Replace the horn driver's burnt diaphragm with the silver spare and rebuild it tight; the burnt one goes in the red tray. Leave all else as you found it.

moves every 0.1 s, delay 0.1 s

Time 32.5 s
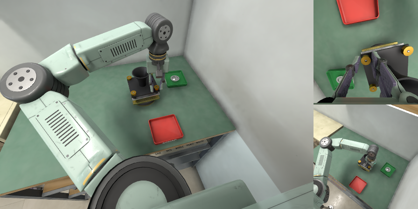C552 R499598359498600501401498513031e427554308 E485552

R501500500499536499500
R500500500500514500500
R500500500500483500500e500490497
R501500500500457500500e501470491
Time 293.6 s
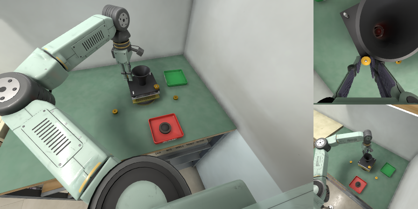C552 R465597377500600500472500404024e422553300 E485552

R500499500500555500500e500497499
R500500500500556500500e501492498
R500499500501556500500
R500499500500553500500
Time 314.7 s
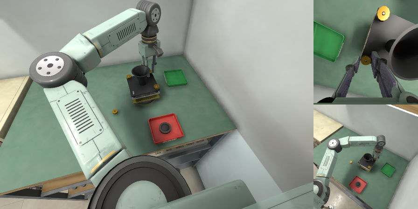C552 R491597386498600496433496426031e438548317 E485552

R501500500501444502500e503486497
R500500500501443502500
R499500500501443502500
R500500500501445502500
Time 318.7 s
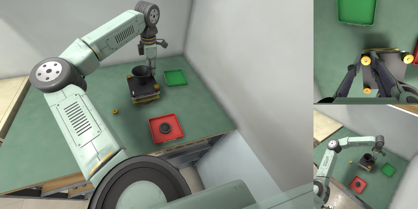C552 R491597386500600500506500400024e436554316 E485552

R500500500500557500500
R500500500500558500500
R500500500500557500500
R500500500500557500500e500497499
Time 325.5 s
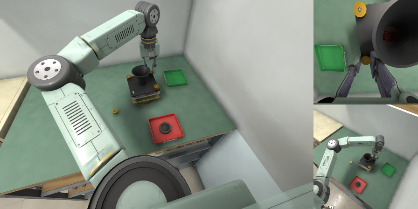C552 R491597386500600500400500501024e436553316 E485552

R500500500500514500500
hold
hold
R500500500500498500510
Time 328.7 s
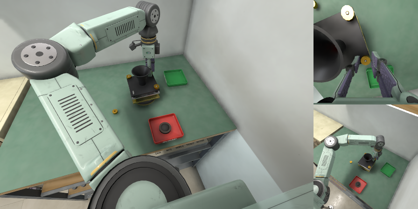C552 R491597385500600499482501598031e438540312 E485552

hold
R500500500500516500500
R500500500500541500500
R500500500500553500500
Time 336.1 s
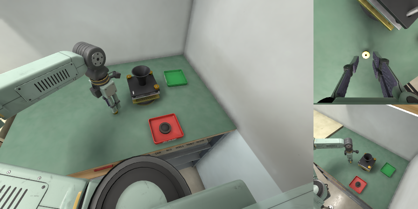C552 R448611341500600500582500442038e409544259 E485552

R500525499
R500525499
R500518500500500500477
R500510500
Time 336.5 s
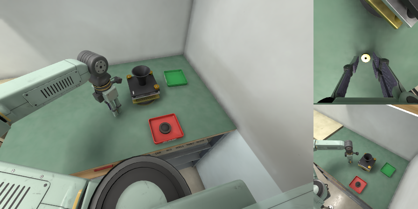C552 R448618340500600500582500442038e408548260 E485552

R500505500
hold
hold
hold
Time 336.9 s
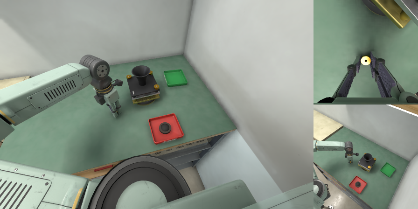C552 R448621341500600500582500442024e408549261 E485552

hold
R499496500
R500492500
R500485500
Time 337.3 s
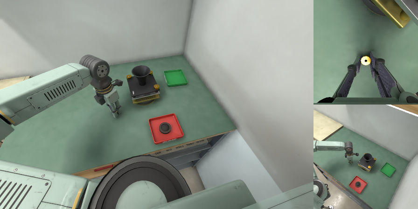C552 R448620341500600500582500442024e408548260 E485552

R501479500500497500500
R503472501500482500500
R507466503500466500500e504490504
R511464505500455500500e504493509
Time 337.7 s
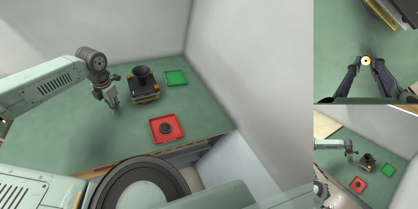C552 R449611341500600500590500457024e409543260 E485552

R514466506500451500500e504494512
R517465507500448500500e505492515
R518466507500448499500e507489515
R519467508500448499500e507490517
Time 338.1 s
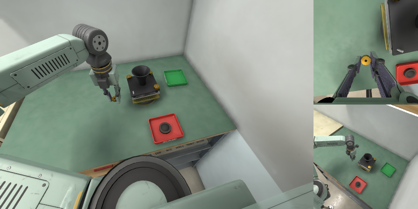C552 R454598343500600500599500516024e411541264 E485552

R519469508500449500500e509488517
R519468508500449500500e510488518
R519467508500448500500e511487518
R519468509500449500500e511487518
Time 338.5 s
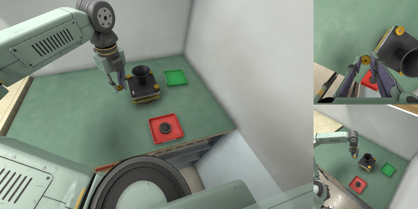C552 R463582347500600501555500584024e415535272 E485552

R520470509500448499500e512488519
R520481508500451499500e510491517
R518494507500457500500e507497515
R511506505500473500500e503502510
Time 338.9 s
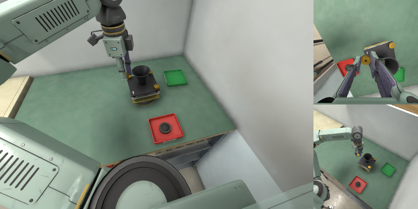C552 R471572350500600500487500599024e420531279 E485552

R504513502500489500500
R500513500
R500509500
R500505500
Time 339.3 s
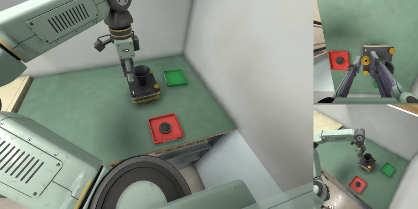C552 R473576351500600500470500596024e419532280 E485552

hold
hold
hold
R499514499500498500500
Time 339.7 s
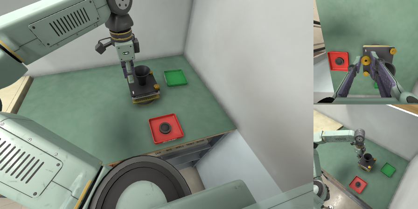C552 R473577351500600500471500596024e419533280 E485552

R499528498500497500500
R499532499500496500500
R500527501500496499500
R501520501500497500500
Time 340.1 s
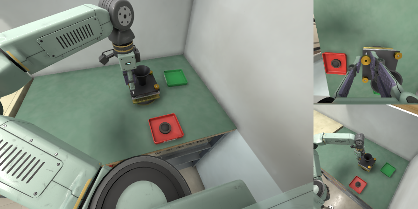C552 R473589351500600500466500594024e417536280 E485552

R501515501
R501510501
R500509500
R500509500
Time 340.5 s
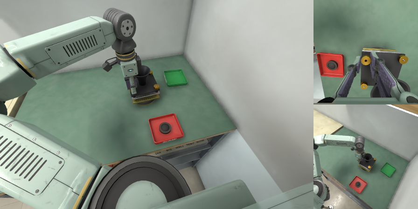C552 R473594351500600500465500594024e417538281 E485552

R500509500e497508501
R500506500
hold
hold
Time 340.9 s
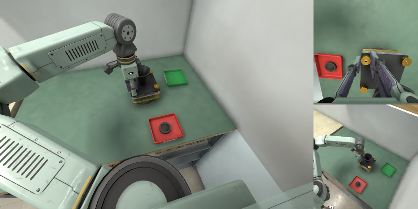C552 R473596351500600500465500593024e416540281 E485552

R500501500500523500500
R500501500500546500500
R500501500500557500500
R500501500500557500500
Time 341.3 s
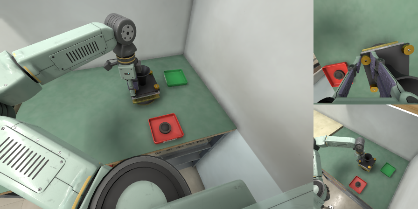C552 R473596351500600500504500600024e415543282 E485552

R500501500500558500500e495524507
R500501500500559500500e497513503
R500501500500559500500e499503500
R500501500500558500500
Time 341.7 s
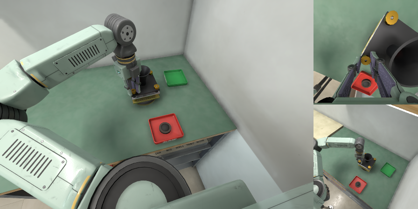C552 R473596351500600500583500556024e414550284 E485552

R500501500500558500500e500500500
R500501500500557500500
R500501500500558500500e500498499
R500501500500558500500e500498499
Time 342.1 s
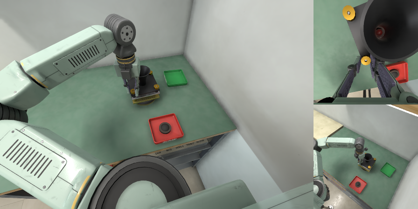C552 R473596351500600500599500488024e414551284 E485552

R500501500500558500500
R500501500500557500500e500500500
R500501500500557500500
R500501500500558500500e501496499
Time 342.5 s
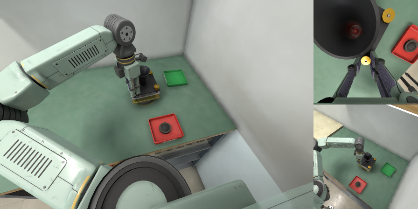C552 R473597351500600500550500413024e413551284 E485552

R500501500500558500500e501498500
R500501500500558501500
R500501500500557501500e500501501
R500501500500558500500e500500500
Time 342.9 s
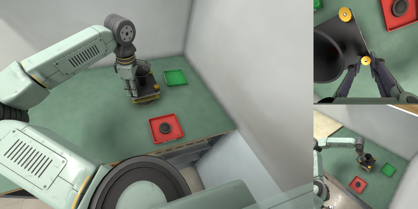C552 R473597351500600500470500405024e414551285 E485552

R500501500500558500500e500497498
R500501500500557500500e500499499
R500501500500557500500
R500501500500558500500e500500500
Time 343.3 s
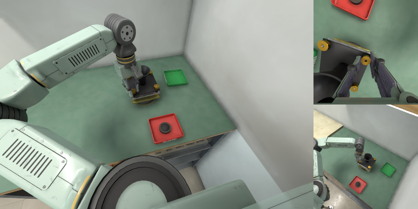C552 R473596351500600500410500456024e414551285 E485552

R500501500500559500500e500500500
R500501500501554500500
R500501500500535500500
R500501500500514500500
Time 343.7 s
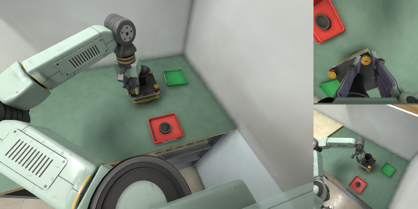C552 R473596351500600500403500526024e414553285 E485552

hold
hold
R500500500500497500510
R500499499500492500507
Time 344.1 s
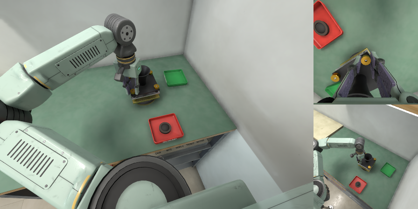C552 R473596351500600500404500527025e413553285 E485552

R500499499501474499500
R500499500502455499500
R499500500502445498500
R500500500501444498500
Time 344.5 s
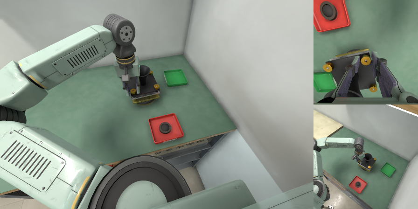C552 R473596351501600502403502474031e413549282 E485552

R500500500501443497500e502480489
R500499500501443497500
R499499500500443497500
R500500500499444497500e500497497
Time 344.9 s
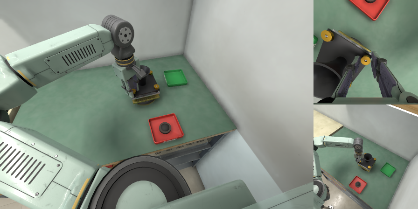C552 R473596351502600504452505412031e415541278 E485552

R500500500499443497500e499502499
R500500500499445497500e498506501
R500500500499443497500
R500500500499443497500e499502500
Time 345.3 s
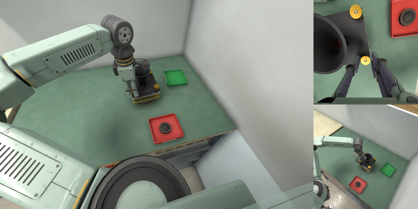C552 R473596351503600505532504405031e414541278 E485552

R500500500499444498500e500500500
R500500500499443497500e499506502
R500500500498443497500e500499500
R500500500498443497500e500501501
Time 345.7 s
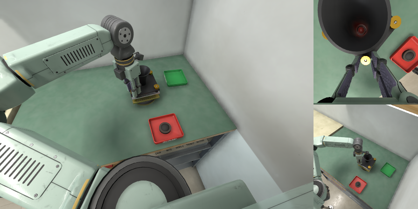C552 R473596351503600505590500457031e414542278 E485552

R500500500498443498500e500499500
R500500500499443498500e501497499
R500500500499444498500e500498499
R500500500499444497500e500500500
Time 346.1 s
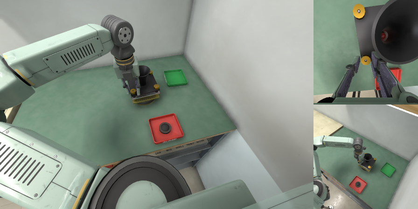C552 R473596351502600505593496536031e414541278 E485552

R500500501498443498500e499504503
R500500500497443498500
R500500500497444499500e502499504
R500499500497444500500e503497504
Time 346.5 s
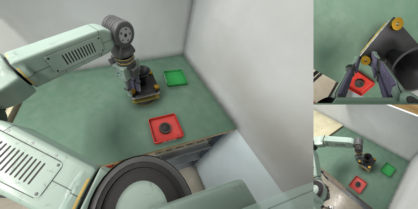C552 R473596351501600503538497592031e415541279 E485552

R501500500497443500500e501503506
R501500500498447500484e502498504
R500501500499464500500
R499500500499485500500
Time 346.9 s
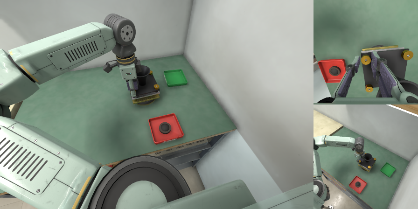C552 R473596351500600501469500595025e416540281 E485552

R500500500500517500500
R500500500500543500500
R500500500500556500500e494524507
R500500500500558501500
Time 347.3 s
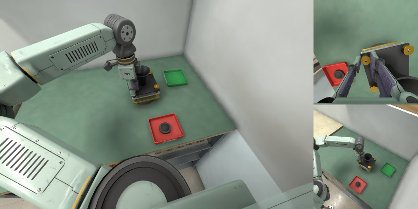C552 R473596351500600500515500599024e415545282 E485552

R500500500500557500500
R500500500500558500500
R499500500500558500500e499503500
R500500500500558500500
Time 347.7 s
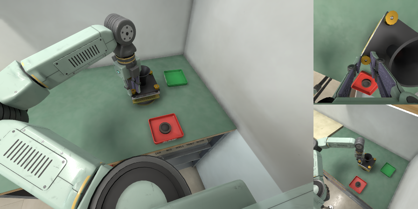C552 R473596351500600500583500556024e414551284 E485552

R500500500500558500500e501495499
R500500500500559500500
R500500500500557500500e500497498
R500500500500558500500e500497498
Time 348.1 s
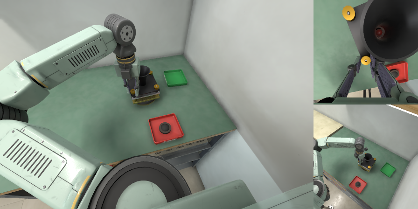C552 R473596351500600500597500477024e414551284 E485552

R500500500500558500500
R500500500500557500500e500500500
R500500500500557500500e500500500
R500500500500558500500e500496498
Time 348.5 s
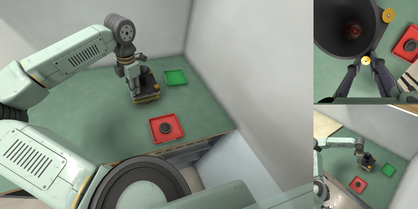C552 R473596351500600500550500414024e414550284 E485552

R500500500500558500500e500499500
R500500500500557500500
R501500500500557500500e500500500
R501500500500557500500e500498499
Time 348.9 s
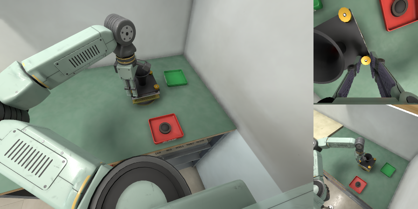C552 R473596351500600500471500404024e414551285 E485552

R501500500501558500500e500496498
R500500500500559500500e500498499
R500500499500558500500
R500500499500558500500e500501500
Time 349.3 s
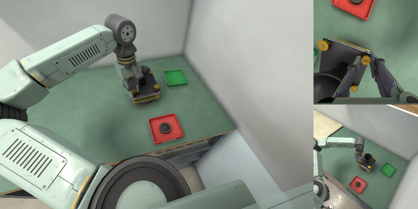C552 R473596351500600500409500457024e414551285 E485552

R500500499500557500500e500500500
R500500499500554500500
R500500500500535500500
R500500500500514500500
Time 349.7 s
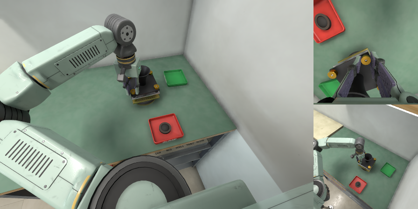C552 R473597351500600500403500526024e413553285 E485552

hold
hold
R500500500500498500510
R500500500500492500507
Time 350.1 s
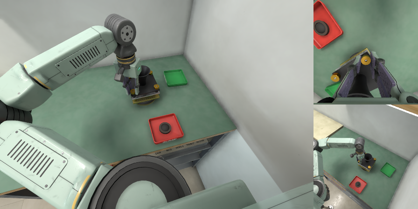C552 R473597351500600500404500527024e413553285 E485552

R500500500501474499500
R500500500501456498500
R499500499501445498500
R499500499501443498500
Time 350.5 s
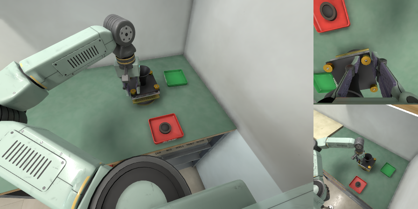C552 R473597351501600502401502483031e413551284 E485552

R500500500501444498500e502480489
R500500500501443497500
R500500500501443497500
R500500500500444497500e500496496
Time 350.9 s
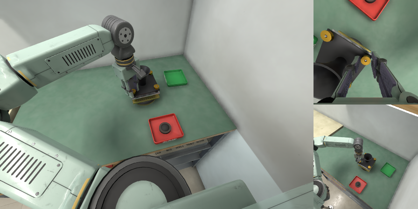C552 R473597351502600505453505412031e414541278 E485552

R500499500499444497500e499501499
R500500500498444497500e498506502
R500500500498443497500
R500500500499444497500e500502500
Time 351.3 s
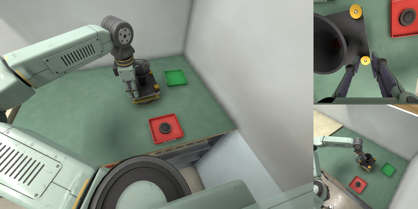C552 R473597351503600504521504402031e414542278 E485552

R499500500499443498500e500499499
R500500500499444498500e500502501
R500500500499444497500e500499499
R501500500499443497500e499503501
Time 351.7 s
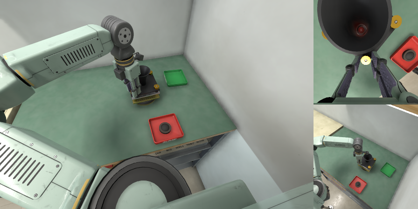C552 R473596351502600505590500457031e414542278 E485552

R500500500498443497500e500501501
R500500500498443497500e501498500
R499500500499444497500e500500499
R500499500499443498500e501495499
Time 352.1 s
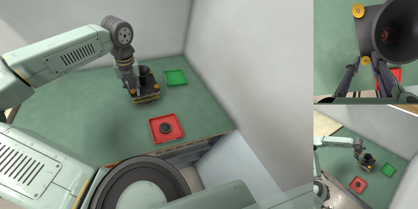C552 R473596351503600505593496536031e414542278 E485552

R500500500498443498500e501500503
R500500500497444499500e503497504
R500501501497444499500e501503506
R500500500497443499500e503498505
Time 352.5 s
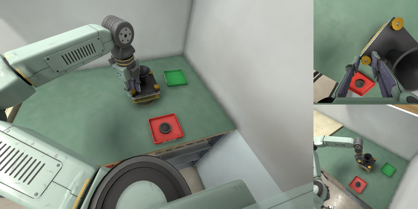C552 R473596351501600503538497592031e415541279 E485552

R501500500497443500500e502498504
R501500500498447501484e503497504
R501500500499464500500
R500500500499486500500
